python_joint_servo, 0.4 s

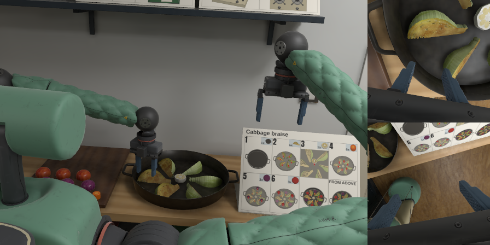R joints 163 77 -128 111 -64 116 -146, 529 -547 380, 0 0 -100, 0 -100 0, 110. L joints 111 17 -105 106 -73 76 67, 662 -124 86, 0 -1 -100, -30 -96 0, 51. Torso joints 536. Camera -409 -330 705, 93 7 -36, 9 -99 5
right.servo_j([2.842, 1.347, -2.235, 1.934, -1.123, 2.023, -2.540])
right.gripper.move(0.110)
left.servo_j([1.933, 0.294, -1.831, 1.843, -1.280, 1.330, 1.172])
left.gripper.move(0.051)
torso.move(0.536)

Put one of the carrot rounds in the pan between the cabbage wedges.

right.servo_j([2.841, 1.348, -2.236, 1.934, -1.125, 2.023, -2.542])
left.servo_j([1.947, 0.460, -1.830, 2.054, -1.310, 1.337, 1.090])
